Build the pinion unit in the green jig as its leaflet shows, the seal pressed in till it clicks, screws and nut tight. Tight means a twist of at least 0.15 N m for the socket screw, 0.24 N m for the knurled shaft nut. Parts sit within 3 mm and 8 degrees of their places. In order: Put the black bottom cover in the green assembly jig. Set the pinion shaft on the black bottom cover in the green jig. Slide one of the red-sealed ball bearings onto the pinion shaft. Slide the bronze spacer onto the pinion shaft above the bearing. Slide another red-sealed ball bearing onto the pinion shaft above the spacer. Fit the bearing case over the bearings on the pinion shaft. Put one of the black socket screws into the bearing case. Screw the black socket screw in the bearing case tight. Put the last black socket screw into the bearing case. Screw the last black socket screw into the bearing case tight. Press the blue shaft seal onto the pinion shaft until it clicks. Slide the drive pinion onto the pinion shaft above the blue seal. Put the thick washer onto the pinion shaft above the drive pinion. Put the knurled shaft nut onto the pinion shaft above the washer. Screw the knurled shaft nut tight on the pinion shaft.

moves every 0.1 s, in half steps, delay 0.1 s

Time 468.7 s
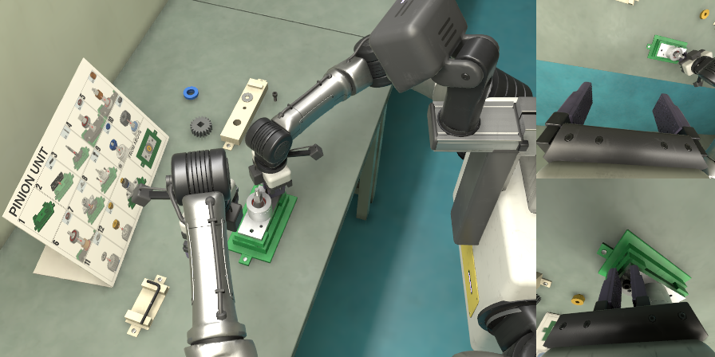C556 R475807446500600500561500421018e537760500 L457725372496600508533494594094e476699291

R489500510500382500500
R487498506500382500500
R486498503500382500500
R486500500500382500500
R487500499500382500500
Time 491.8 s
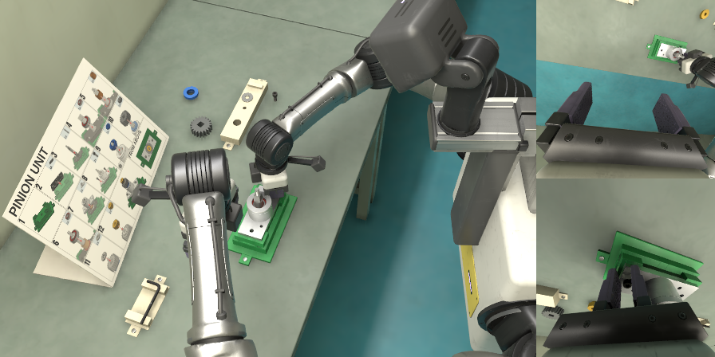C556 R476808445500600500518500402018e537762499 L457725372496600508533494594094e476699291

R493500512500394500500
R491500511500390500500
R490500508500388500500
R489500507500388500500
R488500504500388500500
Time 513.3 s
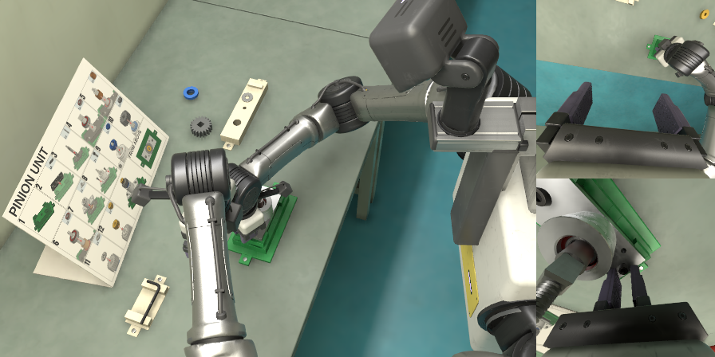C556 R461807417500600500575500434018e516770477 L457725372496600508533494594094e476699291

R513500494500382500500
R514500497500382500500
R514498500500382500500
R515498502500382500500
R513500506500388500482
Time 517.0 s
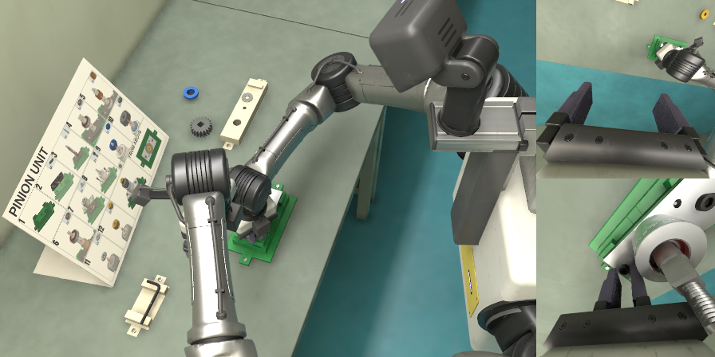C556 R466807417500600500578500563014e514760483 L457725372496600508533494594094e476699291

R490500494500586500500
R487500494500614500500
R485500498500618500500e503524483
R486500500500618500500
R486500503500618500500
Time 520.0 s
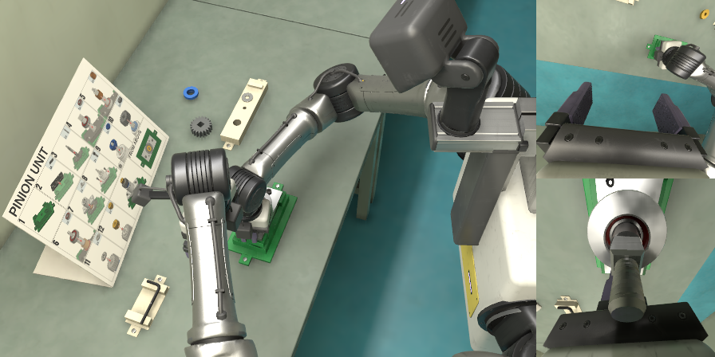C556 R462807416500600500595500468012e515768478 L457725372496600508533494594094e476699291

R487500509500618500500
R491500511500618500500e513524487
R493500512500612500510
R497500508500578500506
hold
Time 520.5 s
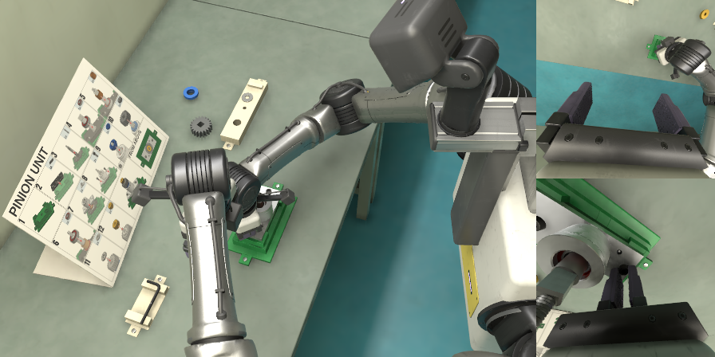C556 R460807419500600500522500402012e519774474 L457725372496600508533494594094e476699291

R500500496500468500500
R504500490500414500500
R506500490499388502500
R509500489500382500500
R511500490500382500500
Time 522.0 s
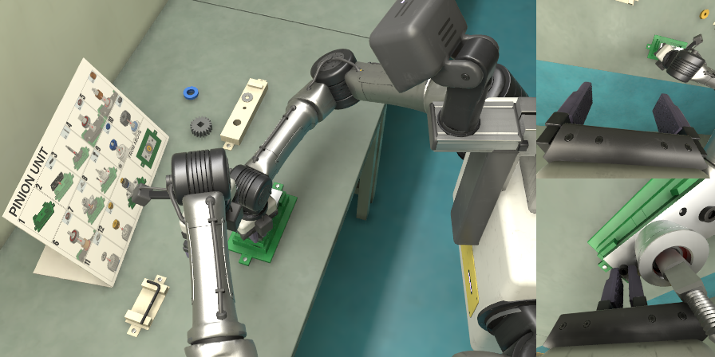C556 R466807417500600500575500567012e513759484 L457725372496600508533494594094e476699291

hold
hold
R495500497500548500500
R490500494500594500500
R487500494500616500500
R485500498500618500500
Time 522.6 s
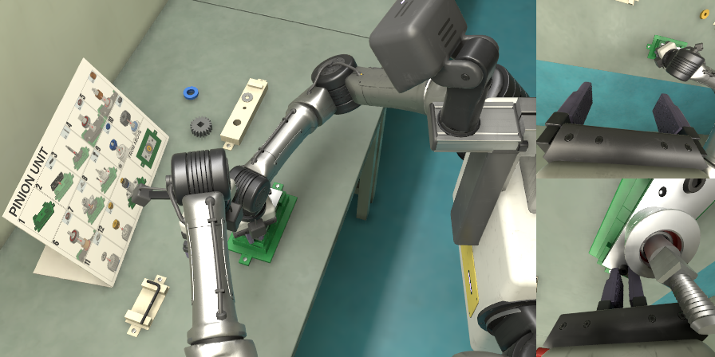C556 R464807416500600500598500520012e514763481 L457725372496600508533494594094e476699291

R486500500500618500500
R486500503499616502500
R487500506499616502500
R487500509499618502500
R491500511500618500500e513524487
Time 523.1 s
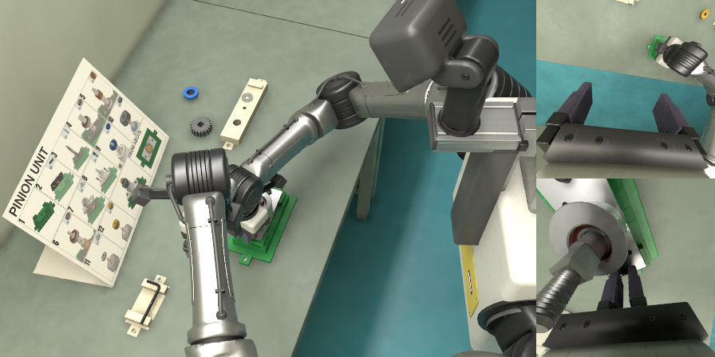C556 R461807418500600500566500425012e517771476 L457725372496600508533494594094e476699291

R493500512500612500510
R496500510500578500506
hold
R500500496500470500500
R505500489500416500500
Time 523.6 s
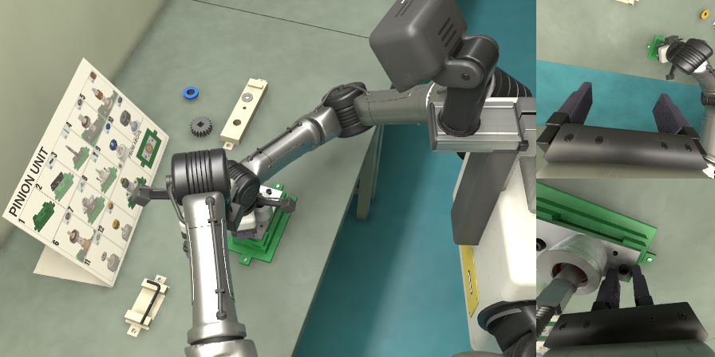C556 R460807419500600500524500403018e518774475 L457725372496600508533494594094e476699291

R507500488500386500500
R509500489500380500500
R510500492500382500500
R511498493500382500500
R514500497500382500500
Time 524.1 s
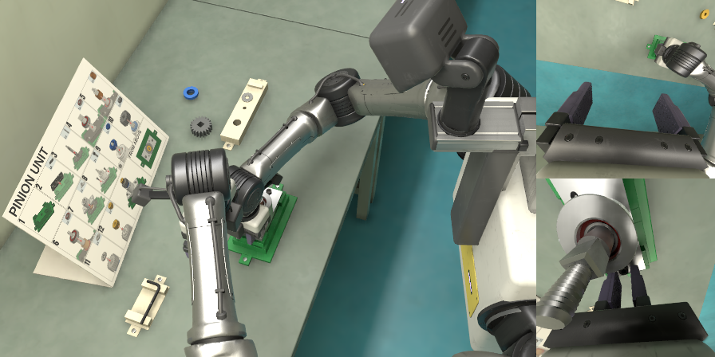C556 R462807416500600500596500471018e515766479 L457725372496600508533494594094e476699291

R514500500500382500500
R515500502500382500500
R513498506500388500482
R508500505500422500500
R503500502
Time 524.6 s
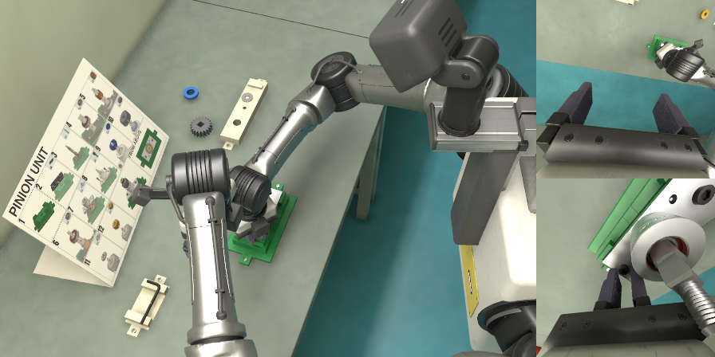C556 R466807417499600500579500561018e513759483 L457725372496600508533494594094e476699291

R496500495498532499500
R490500494498584499500
R487500494500612500500
R487500499500618500500
R486500500500618500500
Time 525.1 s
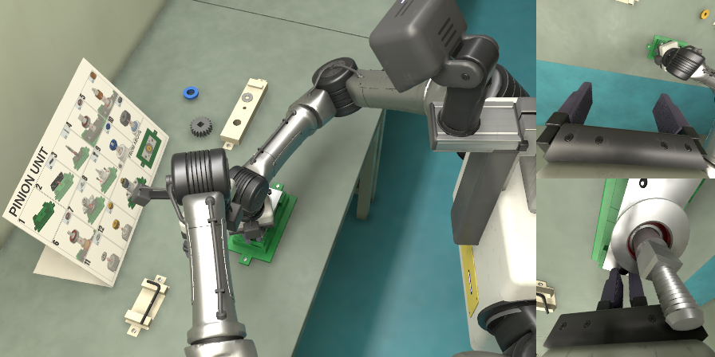C556 R463807416500600500600500498012e514764480 L457725372496600508533494594094e476699291

R486500503500618500500
R487500506500618500500
R489500510500618500500
R491500511500616500500
R493500512500610500510e512524489
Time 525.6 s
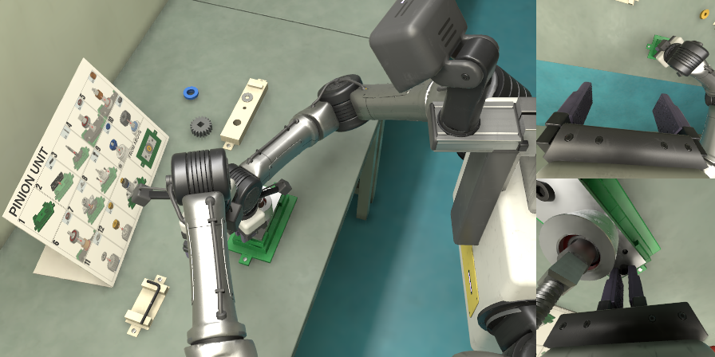C556 R460807418500600500548500412012e517772476 L457725372496600508533494594094e476699291

R496500510500578500506
R500500504500534500500
R500500496500470500500
R504500490500416500500
R506500490500388500500
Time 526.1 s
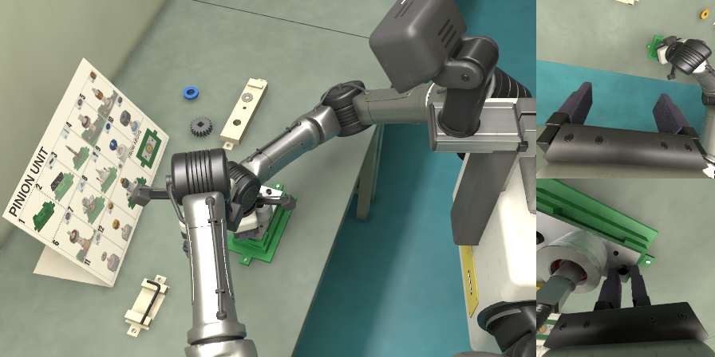C556 R460807418500600500541500409018e517772476 L457725372496600508533494594094e476699291

R509500489500382500500
R511500490500380500500
R511500493500382500500
R514500497500382500500
R514500500500382500500
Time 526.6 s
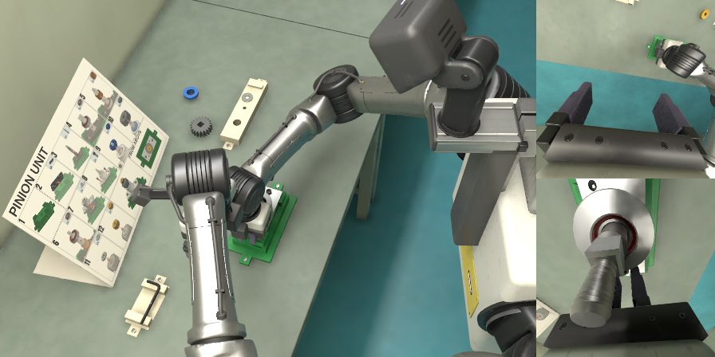C556 R463808416500600500600500492018e514765480 L457725372496600508533494594094e476699291

R515498502500382500500
R514500504500388500482
R508500505500422500500
hold
R497500498498532499500
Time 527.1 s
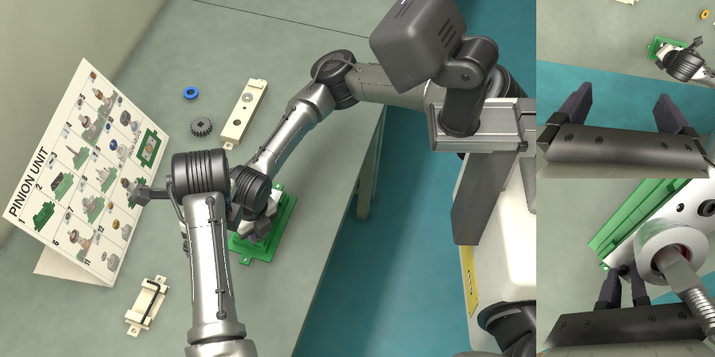C556 R466808417499600500577500563016e513759484 L457725372496600508533494594094e476699291

R490500494498584499500
R487500494500612500500
R486500496500618500500
R486500500500620500500
R485500502500618500500
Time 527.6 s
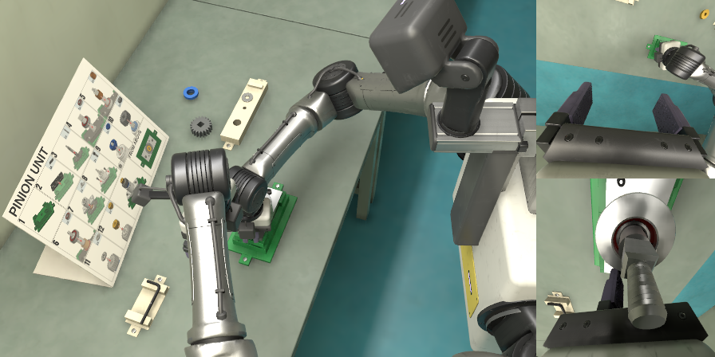C556 R463808416500600500597500478012e515766479 L457725372496600508533494594094e476699291

R487500506500618500500
R487500509500618500500
R489500510500618500500
R493500512500612500510e513522487
R496500507499578502506
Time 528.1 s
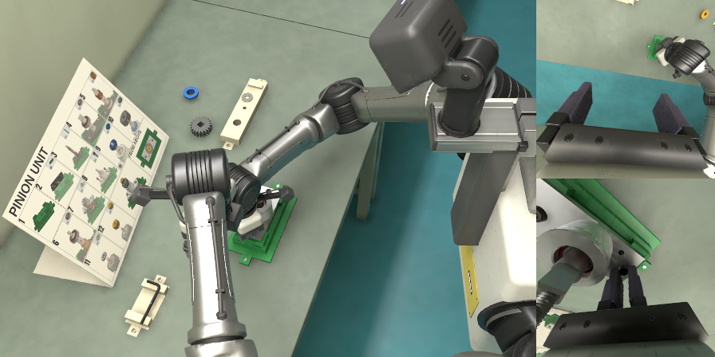C556 R460808419500600500530500405012e518773475 L457725372496600508533494594094e476699291

R498500503
R500500496500468500500
R504500490500414500500
R506498490500388500500
R508500491500382500500
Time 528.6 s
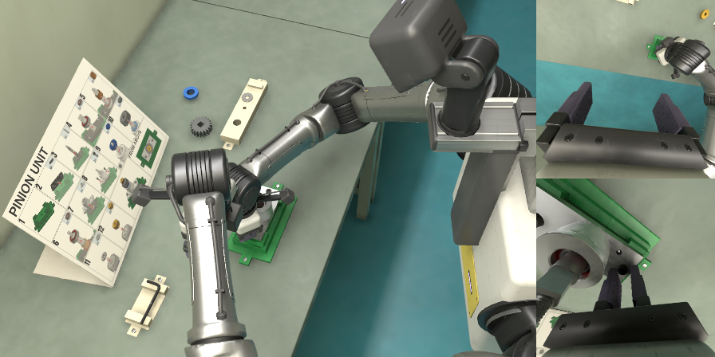C556 R461808418500600500560500420018e517770477 L457725372496600508533494594094e476699291

R511500490500382500500
R513500494500382500500
R514500497500382500500
R514500500500382500500
R513498501500382500500
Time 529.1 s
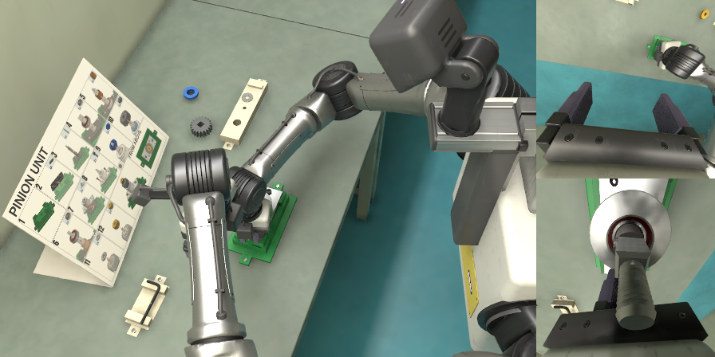C556 R464808416500600500599500513018e514763481 L457725372496600508533494594094e476699291

R514500504500390500482
R508500505500422500500
R505500503500458500500
hold
R501500498500496500500
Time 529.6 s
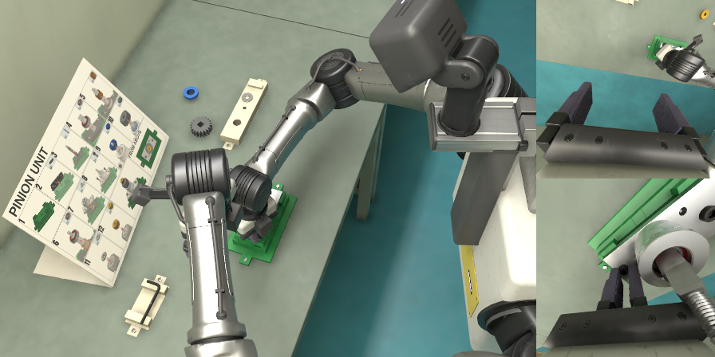C556 R466808417500600500575500566012e513759484 L457725372496600508533494594094e476699291

hold
hold
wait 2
R495500497498548499500
R490500494498594499500
R487500494500616500500
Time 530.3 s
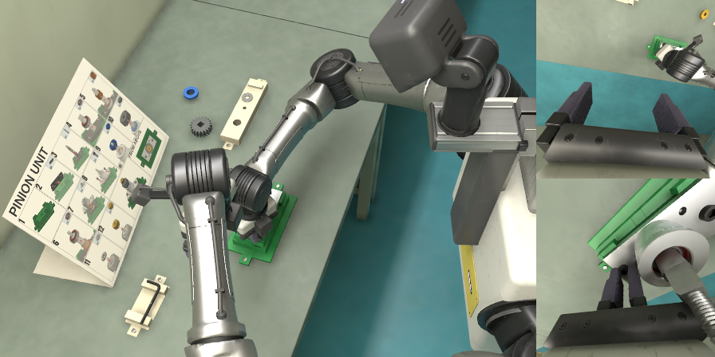C556 R465808417500600500587500549012e514761482 L457725372496600508533494594094e476699291

R485500498500616500500
R486500500500618500500
R486500503500618500500
R487500506500618500500
R487500509500618500500
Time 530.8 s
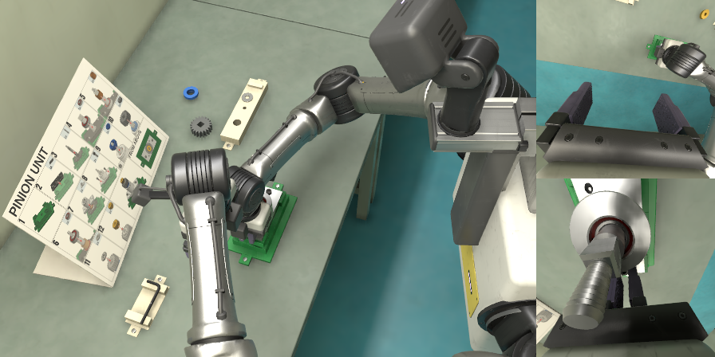C556 R462808417500600500586500449012e516769478 L457725372496600508533494594094e476699291

R491500511500618500500
R493500512500612500510
R495500508500578500506e509514494
R498500503
R500500496501470503500
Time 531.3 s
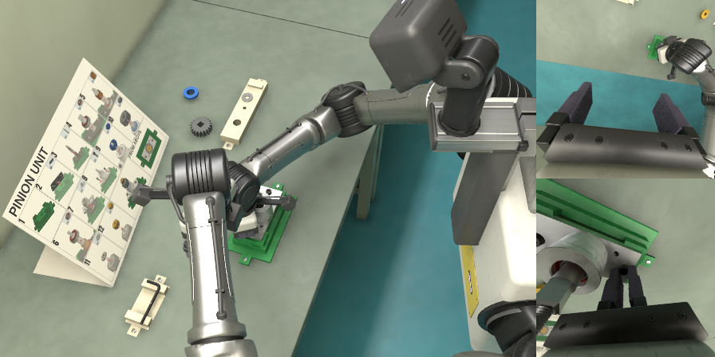C556 R460808419500600500516500401014e518774475 L457725372496600508533494594094e476699291

R504500490502416501500
R506500490500386500500
R508500491500382500500
R511500490500382500500
R514500492500382500500
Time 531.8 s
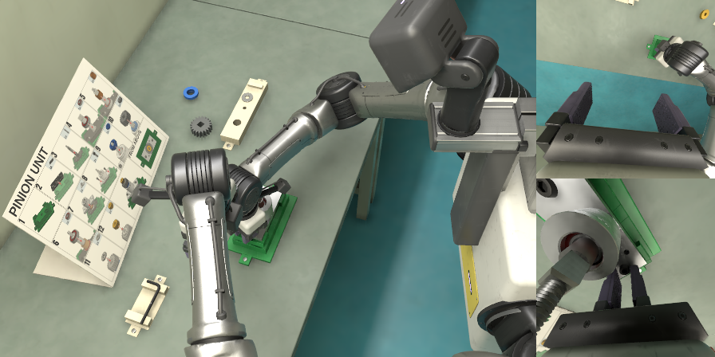C556 R461808417499600500582501443018e515767478 L457725372496600508533494594094e476699291

R515498495498382499500
R514498500500382500500
R512500503500382500500
R511500505500388500482
R508500505500422500500
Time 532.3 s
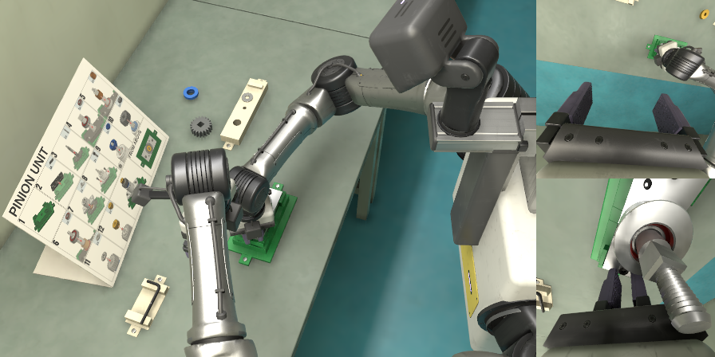C556 R465808416500600500590500543018e513760483 L457725372496600508533494594094e476699291

hold
R498500496500532500500
R492500495500586500500
R487500494500612500500
R486500496500618500500
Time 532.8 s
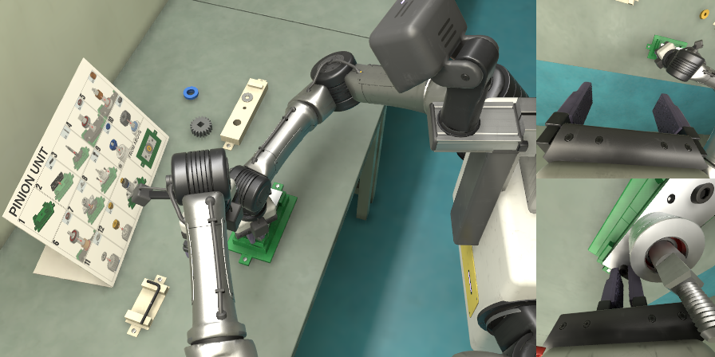C556 R464808417500600500595500530012e514762481 L457725372496600508533494594094e476699291

R486500500498620499500
R485500502498618499500
R487500506500618500500
R487500509500618500500
R489500510500618500500
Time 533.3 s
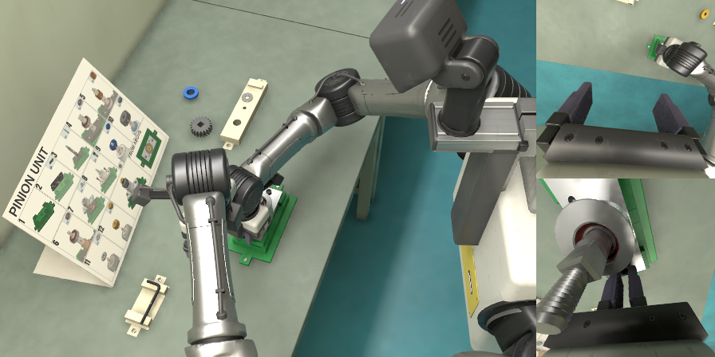C556 R461808417500600500573500432012e516770477 L457725372496600508533494594094e476699291

R493500512502610501510
R495500508502578501506
R498500503e504504500
R500500496499470502500
R504500490500414500500
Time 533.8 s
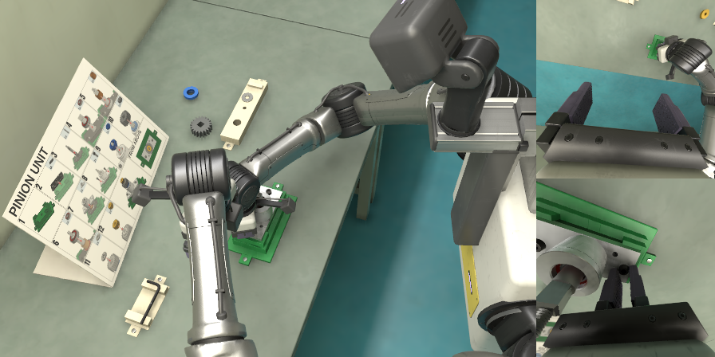C556 R460808419500600500517500401018e518773475 L457725372496600508533494594094e476699291

R506500490500386500500
R509500489500382500500
R511500490500382500500
R513500494500382500500
R514500497500382500500
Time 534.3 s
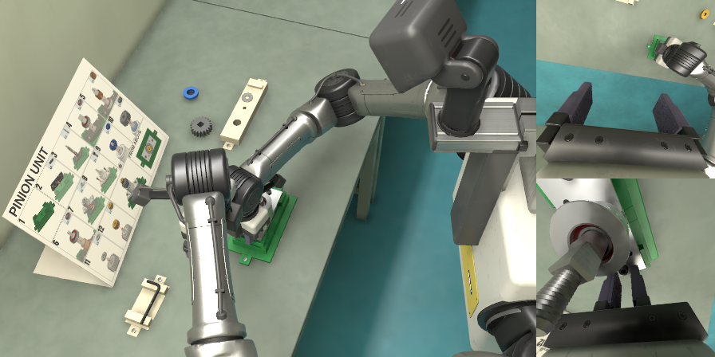C556 R462808416500600500592500461018e514766479 L457725372496600508533494594094e476699291

R514500500500382500500
R513498501500382500500
R512500503500388500482
R508500505500422500500
hold
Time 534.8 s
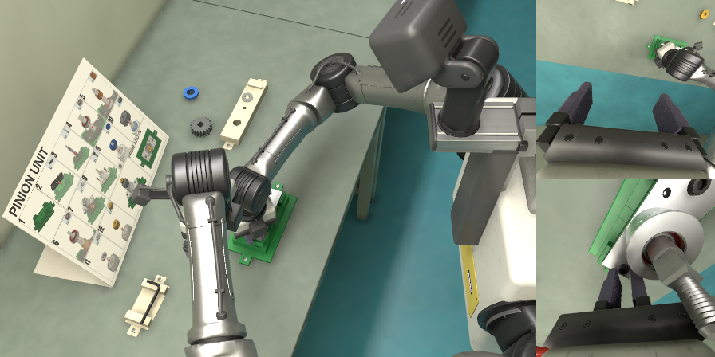C556 R465808417499600500582500558018e513759484 L457725372496600508533494594094e476699291

R497500498498532499500
R492500495500586500500
R487500494500614500500
R485500498500618500500
R486500500498618499500
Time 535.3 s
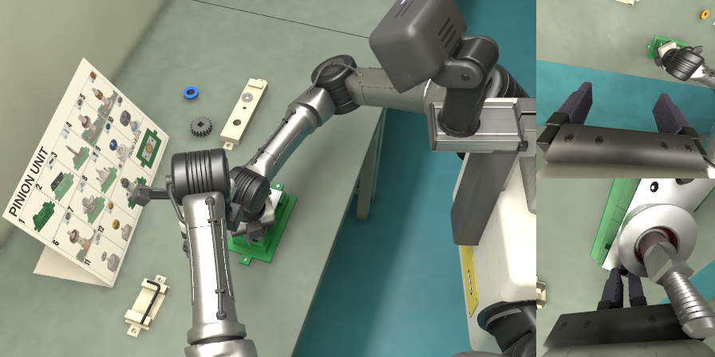C556 R464808416500600500600500509012e514764480 L457725372496600508533494594094e476699291

R486500503500618500500
R487500506500618500500
R489500510500618500500e510522488
R491500511500618500500
R493500512500610500510
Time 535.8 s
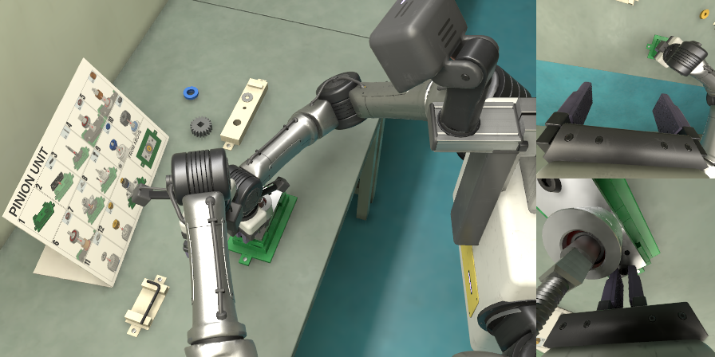C556 R461808418500600500557500418012e517771476 L457725372496600508533494594094e476699291

R496500510500578500506
hold
R500500496500468500500
R504500490500414500500
R507500488500388500500
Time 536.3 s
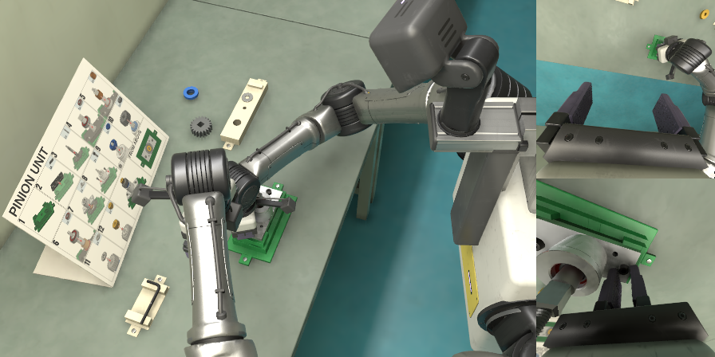C556 R460808418500600500533500405018e517771476 L457725372496600508533494594094e476699291

R509500489500382500500
R511500490500382500500
R513498494500382500500
R514500497500382500500
R514500500500382500500
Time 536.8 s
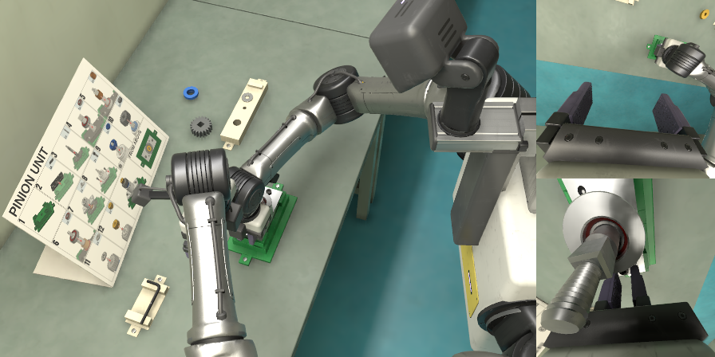C556 R463808416500600500598500481018e514764480 L457725372496600508533494594094e476699291

R512500503498382499500
R511500505498388499482
R508500505500422500500
R505498503500460500500
R503500499500484500500
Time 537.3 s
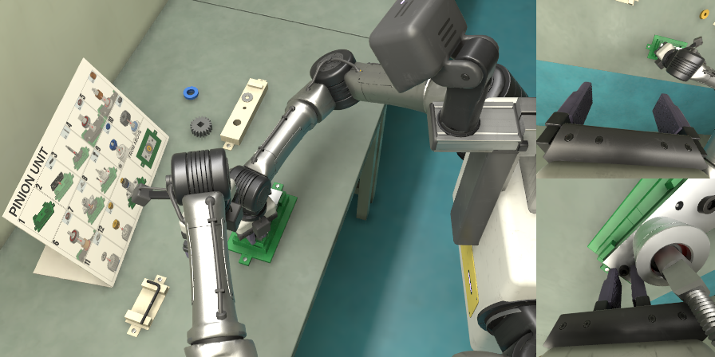C556 R466808417500600500577500564013e513759484 L457725372496600508533494594094e476699291

hold
hold
hold
hold
R496500495500548500500
R490500494500594500500
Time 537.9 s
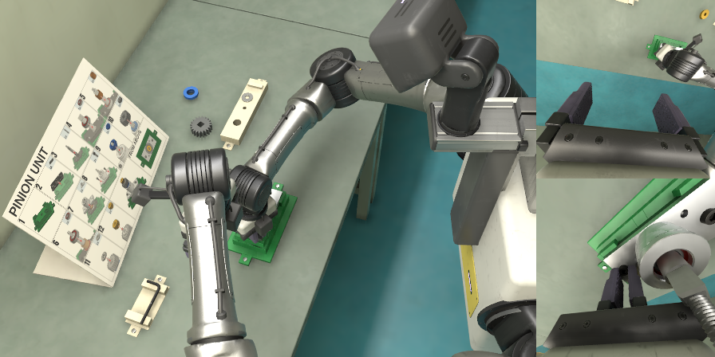C556 R466808417500600500576500565012e513759483 L457725372496600508533494594094e476699291

R487500494500616500500
R486500496500618500500
R486500500500620500500
R485500502499618502500
R487500506499620502500
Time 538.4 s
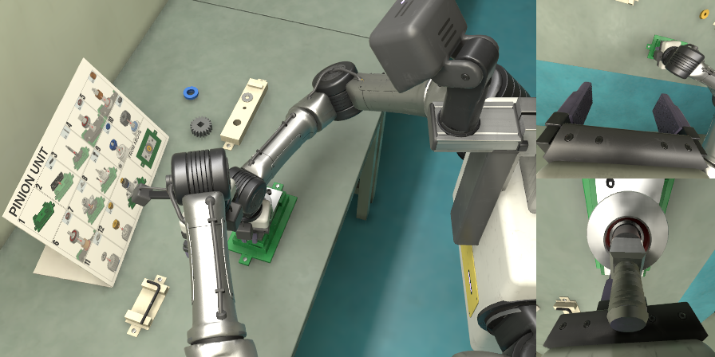C556 R462808417500600500595500468012e515767479 L457725372496600508533494594094e476699291

R487500509500620500500e510524488
R491500511500618500500
R494500513500612500510
R498502511500580500507
R500502504
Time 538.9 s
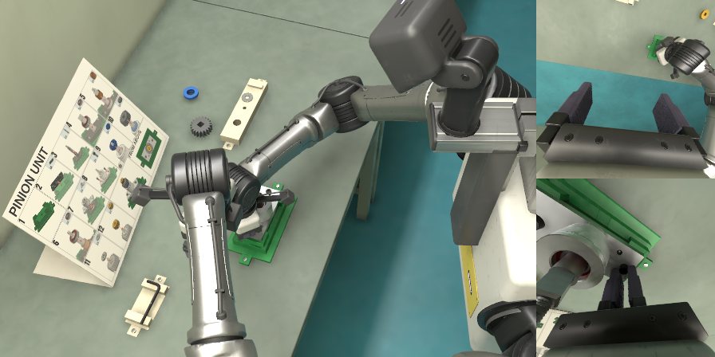C556 R460808419500600500523500403011e518773475 L457725372496600508533494594094e476699291

R502502497500472500500
R504502490500422500500
R505500489500394500500
R506500490500390500500
R511498490500390500500
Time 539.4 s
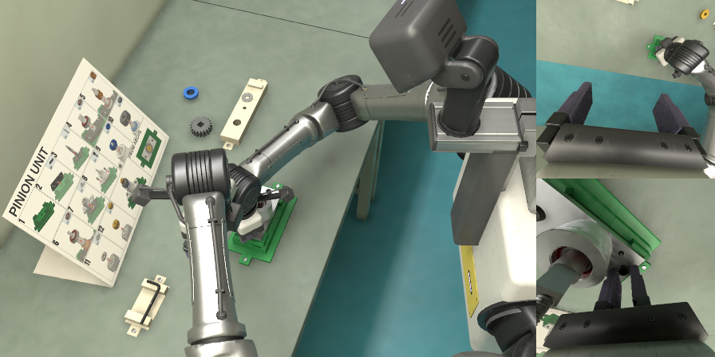C556 R461808417500600500565500424018e516769477 L457725372496600508533494594094e476699291

R513498494500390500500
R514500497500388500500
R513500499500394500482
R508500498500426500500
R503500499
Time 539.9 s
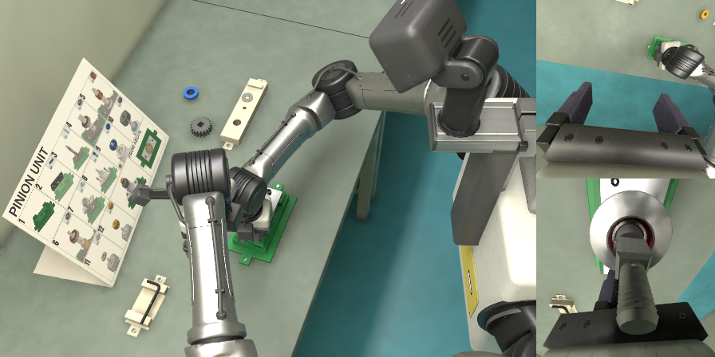C556 R464808416500600500600500510018e514763481 L457725372496600508533494594094e476699291

R496500500498534499500
R490500501498588499500
R486500503500616500500
R487500506502622501500
R487500509500624500500
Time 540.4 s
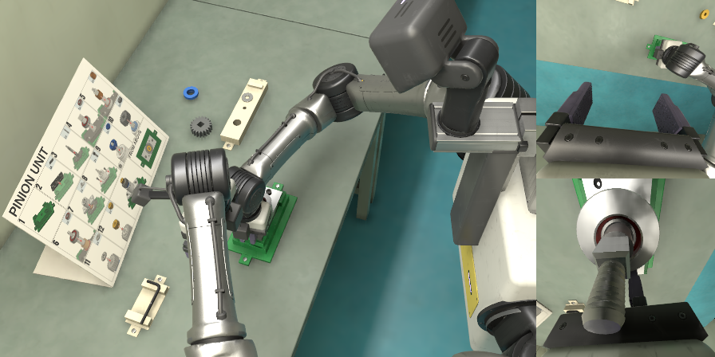C556 R462808417500600500590500457013e515768478 L457725372496600508533494594094e476699291

R491500511500618500500
R494500510500598500500
R496500507500570500500
R498502503500538500500e504504498
R499502502
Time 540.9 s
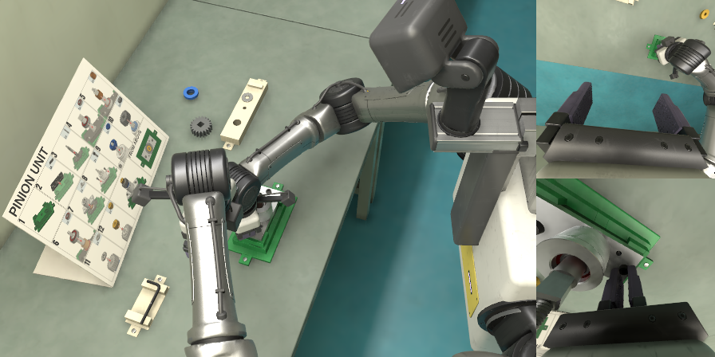C556 R460808419500600500528500404011e518773476 L457725372496600508533494594094e476699291

hold
hold
R500502500500502500510
R500502500500502500507
hold
hold
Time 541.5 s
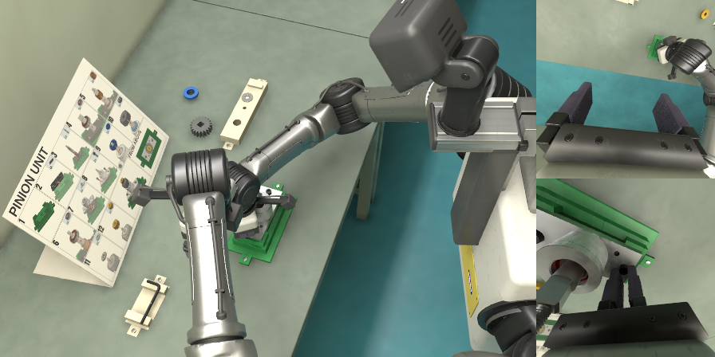C556 R460808419500600500525500403015e518772476 L457725372496600508533494594094e476699291

hold
hold
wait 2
R499488497
R496474495
R492456495502498501500e478478501
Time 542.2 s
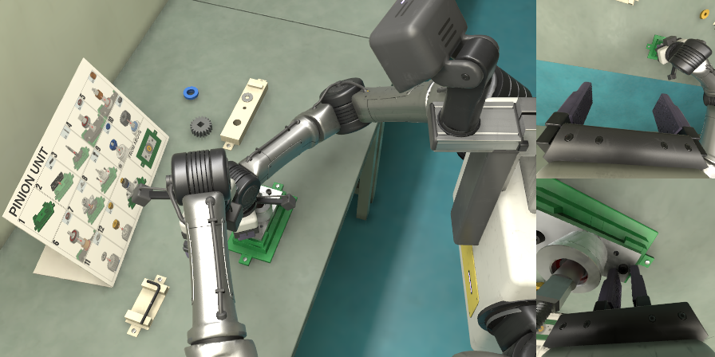C556 R460806418500600500525499403018e517772476 L457725372496600508533494594094e476699291

R487444501504494500540e468454513
R482444522508486498500e462432526
R477456547512478496500e471432531
R472478574517468492500e487446532
R469496594521458492500e498458529
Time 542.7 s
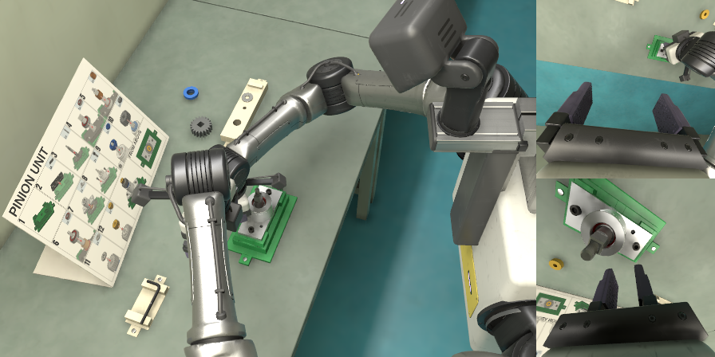C556 R455794427502600509540507409038e510758481 L457725372496600508533494594094e476699291

R468506607524454492500e504462531
R467508612526454493500e504462531
R466508611524454492500
R464508610526454493500
R464508610526454493500
